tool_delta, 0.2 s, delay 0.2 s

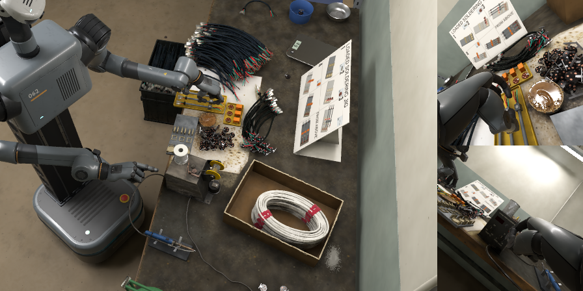R -212 1510 820, 64 77 -1, 77 -64 0, 0, tips 35 77 94, 29 106 123, 6 40 64, -13 37 60. L 33 1531 1197, -1 100 0, -100 -1 -3, 13, tips 17 -24 107, 26 -64 108, 6 -44 74, -13 -40 66. Base. Camera 2322, 4 84 54, 100 -4 0

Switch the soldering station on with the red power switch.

R499504502t500500500i500504498m500500500r500500500 L500500500500500500494t501494499i500505498m500500500r500500499 B500500500
